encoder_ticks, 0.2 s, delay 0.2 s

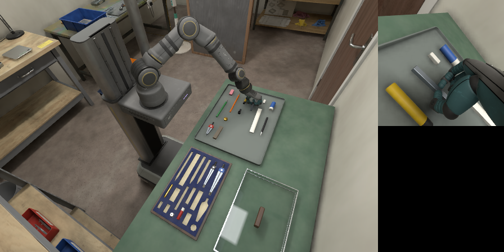R joints -60 54 -28 96 -27 6 71, 502 275 5, 0 0 -100, 100 6 0, 0, tips 15 29 90, 16 47 91, 6 37 55. Torso joints 567. Base. Camera 628 -493 799, -37 49 -79, 87 49 -11
1370,2666,1730,3141,1739,2115,2858,0,15,29,90,16,47,91,6,37,55,567,0,0,2048

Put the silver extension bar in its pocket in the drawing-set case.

1384,2590,1721,3212,1722,2099,2829,0,15,32,89,16,43,90,5,37,55,567,0,0,2048
